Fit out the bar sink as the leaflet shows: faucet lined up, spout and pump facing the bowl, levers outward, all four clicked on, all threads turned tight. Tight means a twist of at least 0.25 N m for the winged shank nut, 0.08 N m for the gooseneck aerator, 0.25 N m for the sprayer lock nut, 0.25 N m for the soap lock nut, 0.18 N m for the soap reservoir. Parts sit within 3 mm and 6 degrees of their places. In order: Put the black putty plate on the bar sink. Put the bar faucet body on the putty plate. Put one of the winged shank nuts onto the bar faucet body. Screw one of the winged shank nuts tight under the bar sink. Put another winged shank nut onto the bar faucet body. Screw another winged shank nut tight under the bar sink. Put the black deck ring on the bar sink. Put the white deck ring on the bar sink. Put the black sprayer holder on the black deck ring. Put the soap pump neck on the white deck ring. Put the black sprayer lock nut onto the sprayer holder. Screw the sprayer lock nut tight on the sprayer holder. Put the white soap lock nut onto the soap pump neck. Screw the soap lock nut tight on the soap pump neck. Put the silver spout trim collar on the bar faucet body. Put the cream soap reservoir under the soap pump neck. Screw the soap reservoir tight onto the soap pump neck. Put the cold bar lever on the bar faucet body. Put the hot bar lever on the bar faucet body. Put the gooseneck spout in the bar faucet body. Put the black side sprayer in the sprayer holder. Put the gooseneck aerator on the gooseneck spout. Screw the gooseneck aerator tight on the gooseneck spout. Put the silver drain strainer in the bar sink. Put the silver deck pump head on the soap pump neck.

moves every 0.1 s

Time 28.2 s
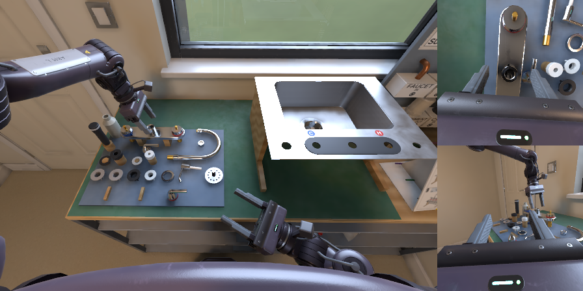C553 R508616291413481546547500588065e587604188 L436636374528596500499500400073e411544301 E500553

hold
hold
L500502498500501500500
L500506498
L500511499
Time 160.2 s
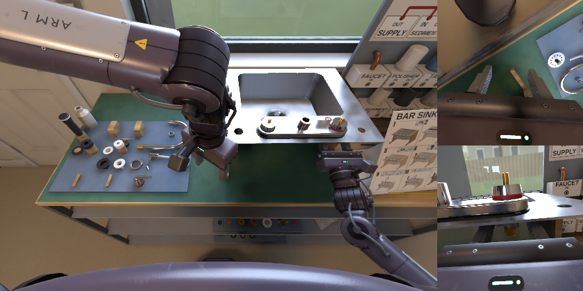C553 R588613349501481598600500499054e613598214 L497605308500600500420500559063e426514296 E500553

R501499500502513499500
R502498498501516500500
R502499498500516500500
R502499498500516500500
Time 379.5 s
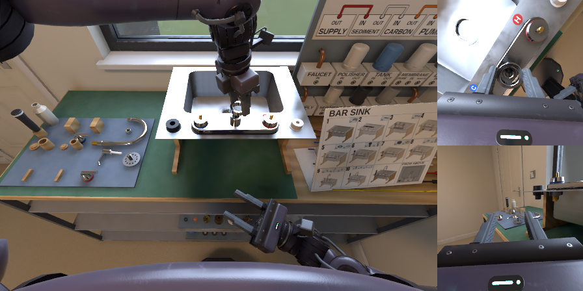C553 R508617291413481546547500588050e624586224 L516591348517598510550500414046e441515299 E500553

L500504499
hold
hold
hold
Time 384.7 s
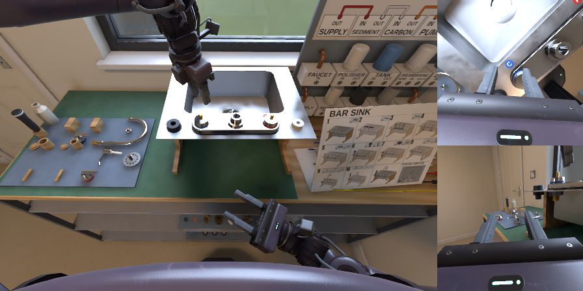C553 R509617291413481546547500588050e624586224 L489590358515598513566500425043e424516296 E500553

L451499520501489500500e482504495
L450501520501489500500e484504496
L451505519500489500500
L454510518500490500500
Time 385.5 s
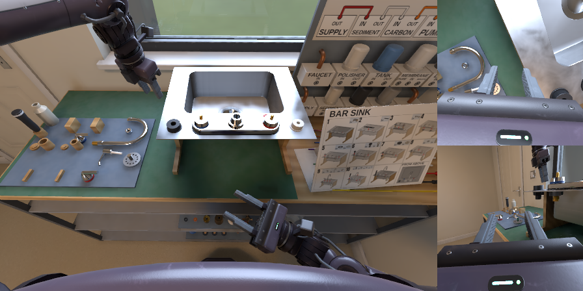C553 R509617291413481546547500588050e624587224 L446602376510598518588500452043e410525295 E500553

L462533514500490500500e497517505
L463533514500489500500
L465531514501490500500
L468528513501491500500
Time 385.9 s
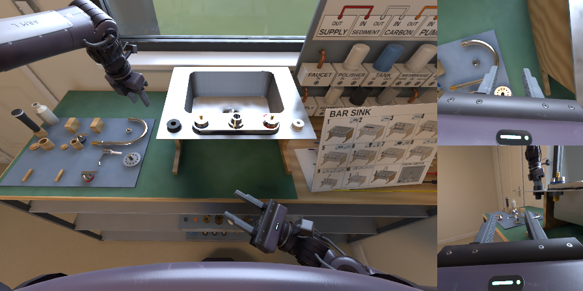C553 R509617291413481546547500588050e624586224 L430617383507598519594500466043e409533297 E500553

L474521509501493500500e502521507
L483514506501495500500
L491507502
hold
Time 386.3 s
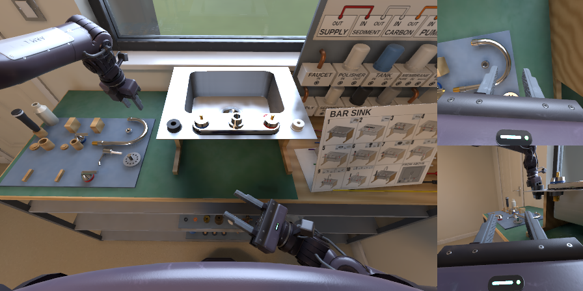C553 R509617291413481546547500588050e625586224 L422624386506598520597500474043e409539299 E500553

hold
hold
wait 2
L501499499
L502499498
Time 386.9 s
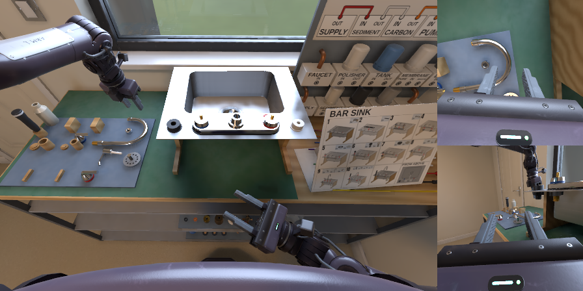C553 R509617291413481546547500588050e625586224 L422624387506598520597500474043e409539299 E500553

hold
hold
L500499499
hold
B500502500
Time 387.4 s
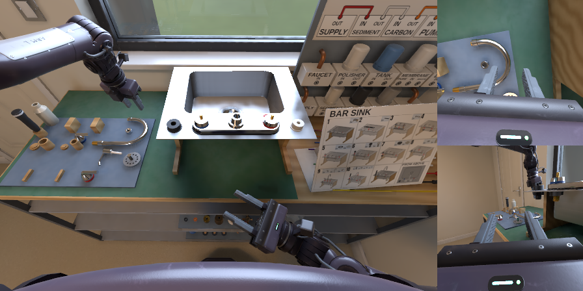C553 R509617291413481546547500588050e624586224 L422624386506598520597500474043e409539299 E500553

B501508500
B503516500
B504524500
B505532500
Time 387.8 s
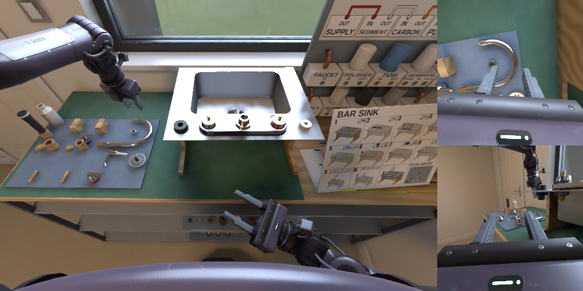C553 R508617291413481546547500588050e623587224 L421624387505598520597500474043e408539299 E500553

B506539499
B507545499
B508551500
B509556500
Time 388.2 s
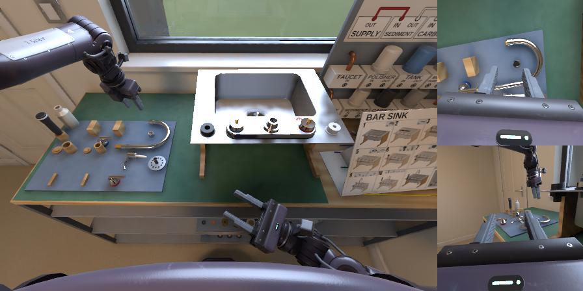C553 R508617291413481546547500588050e627587223 L422624386505598520597500474043e412539299 E500553

B510559499
B510562499
B510564499
B510565500
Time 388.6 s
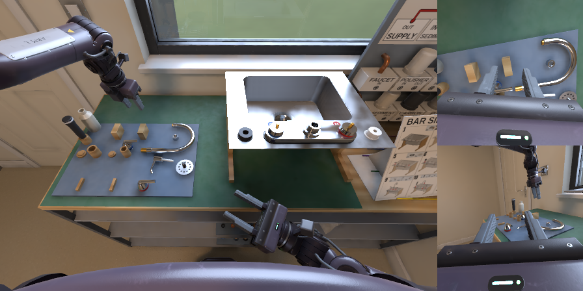C553 R509617291413481546547500588050e628586223 L422624386506598520596500474043e413539298 E500553

B510564500
B510562499
B510560499
B509557500
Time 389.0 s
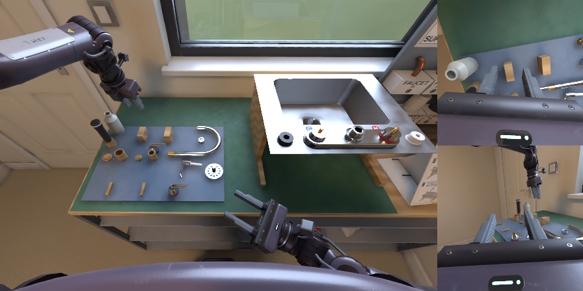C553 R509617291413481546547500588050e628586223 L422624386506598520597500474043e413539298 E500553

B508553500
B507547499
B506541499
B505534500
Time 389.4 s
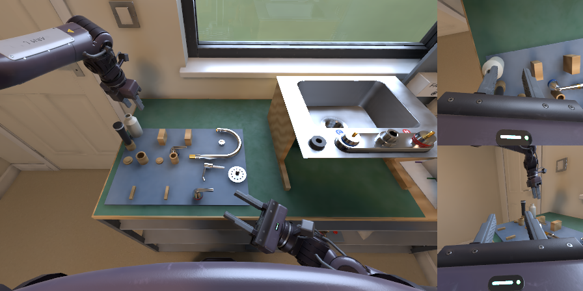C553 R509617291413481546547500588050e627586223 L423624386506598520597500474043e412539299 E500553

B505526500
B504518500
B502511500
hold
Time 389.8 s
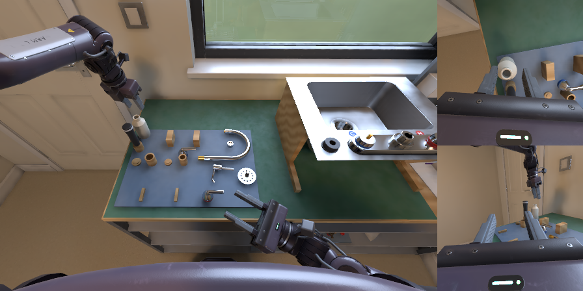C553 R509617291413481546547500588050e626586223 L423624386506598520596500474043e410539299 E500553

hold
hold
hold
hold
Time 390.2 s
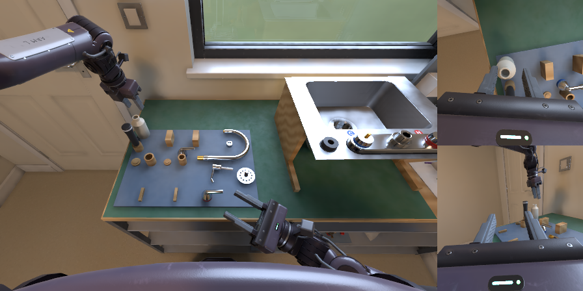C553 R509617291413481546547500588050e624586224 L422624386506598520597500474043e409539299 E500553

L495496496
L492492493500499500500
L494497494
L498505496
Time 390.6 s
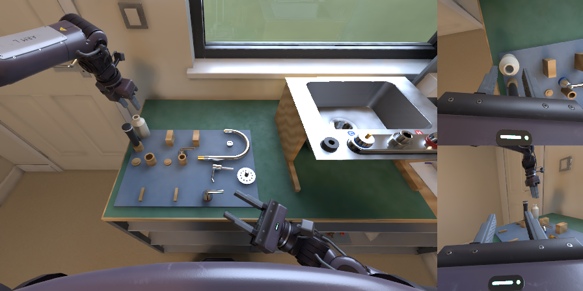C553 R509617291413481546547500588050e625586224 L420623385505598520597500475043e407538298 E500553

L499506499
L500502500
hold
hold
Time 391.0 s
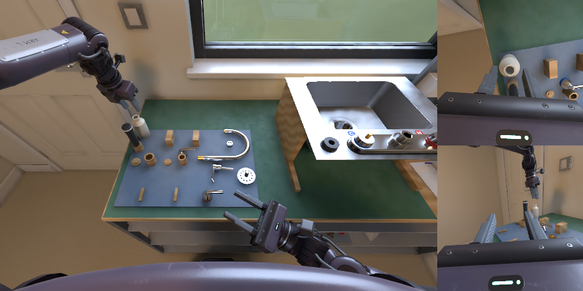C553 R509617291413481546547500588050e624586224 L420625385505598520597500475043e407539298 E500553

hold
L500499498
L500501498
L500504498
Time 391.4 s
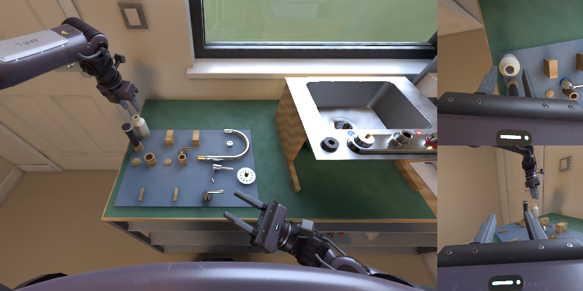C553 R509617291413481546547500588050e624586224 L420625385505598520597500475043e407539298 E500553

L500508498
L500512498500499500500
L500514498
L500516498
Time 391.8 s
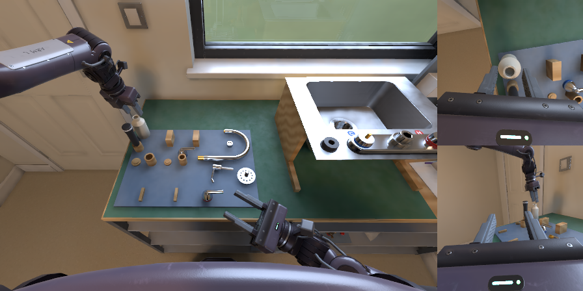C553 R509617291413481546547500588050e624586224 L420631384505598520597500476043e407542298 E500553

L500515499
L500512499
L500508499
L500505498
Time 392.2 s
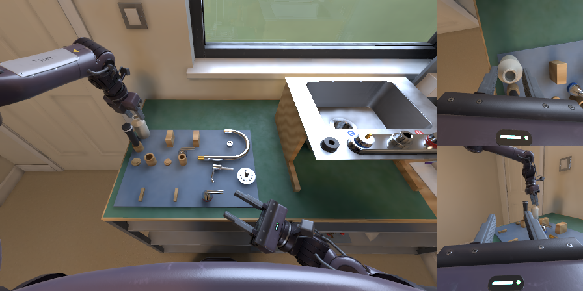C553 R509617291413481546547500588050e625586224 L420636385505598520597500475043e407545299 E500553

L500503498
hold
hold
L500498499500500500460
L500498499500500500460
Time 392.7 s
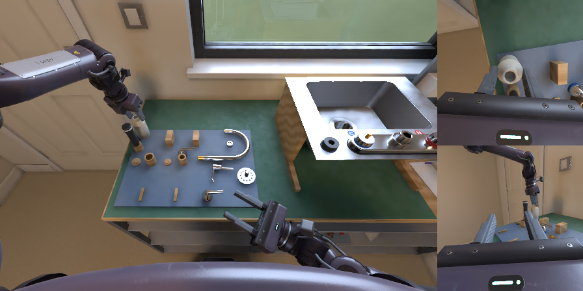C553 R509617291413481546547500588050e625586224 L420637384505598520597500475043e407546299 E500553

L500499498500500500460
hold
L500499499500500500463
hold
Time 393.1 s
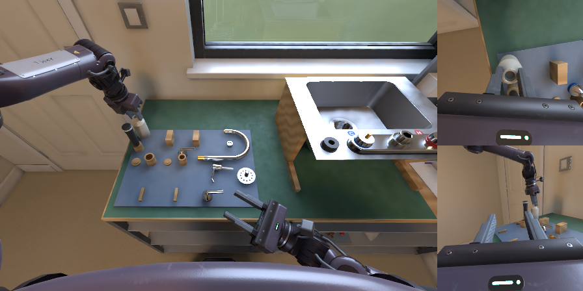C553 R509617291413481546547500588050e624586224 L420637384505598520597500475026e407546299 E500553

hold
hold
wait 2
L500494498
L501488497
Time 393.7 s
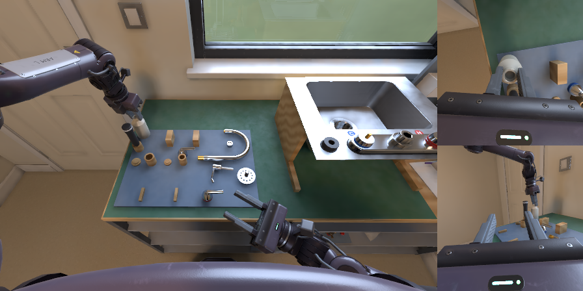C553 R509617291413481546547500588050e625586224 L420636384505598520597500475025e407545299 E500553

L506484493500501500500
L512482488500502500500
L520483480500503500500e490487491
L527486472500504500500e488487489
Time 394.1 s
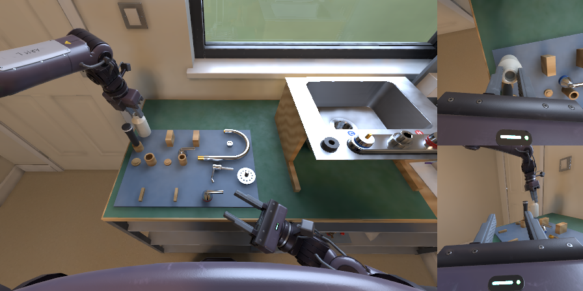C553 R509617291413481546547500588050e625586224 L425629379506598520596500473025e403540295 E500553

L532489467500504500500e488490489
L535491464500505500500e489494490
L537492463499505500500e492495492
L537491464499505500500e496495495
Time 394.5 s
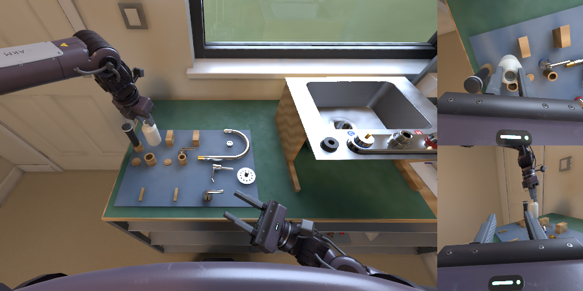C553 R509617291413481546547500588050e624586224 L440625365507598520594500466025e397537290 E500553

L537492463499506500500e498493496
L537492463500506500500
L537492463500505499500
L536491464500505499500
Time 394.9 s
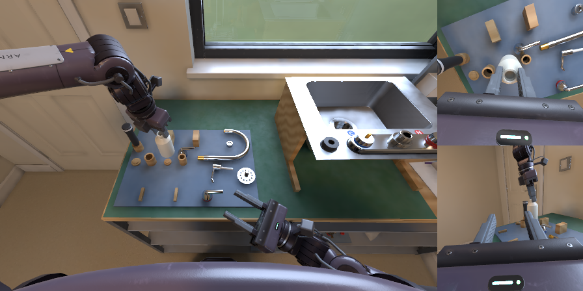C553 R509617291413481546547500588050e624586224 L455622351508598519591501459025e397534289 E500553

L536491464499505500500
L537492463499505500500e513492508
L537492463500506500500e514491508
L536492463500506500500e517493510
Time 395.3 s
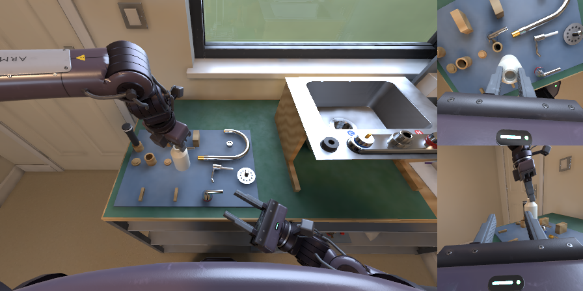C553 R509617291413481546547500588050e624586224 L473618333510598518587501451025e401531291 E500553

L536491463499505500500e520493512
L536492464499505500500e523492513
L534493466500505499500e524491511
L530493469500505499500
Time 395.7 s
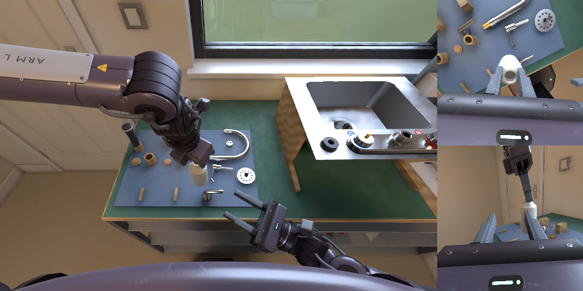C553 R509617292413481546547500588050e624587224 L489615317511598517583500444025e411527297 E500553

L523494475500504500500
L516496483500502500500
L508498491
hold
